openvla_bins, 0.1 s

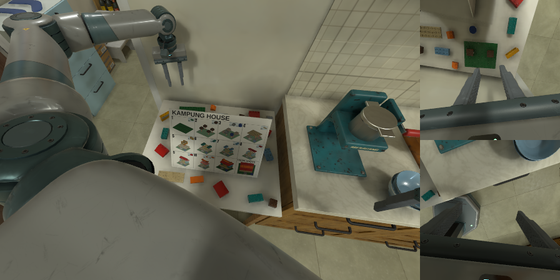R 516 213 443, 0 52 85, 83 48 -30, 128. L -159 -269 800, 0 51 86, -98 15 -9, 46. Base. Head 34 58. Camera 801, 0 -52 -85

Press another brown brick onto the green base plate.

128 128 128 128 128 128 255 135 135 111 128 125 122 91 128 128 128 128 128
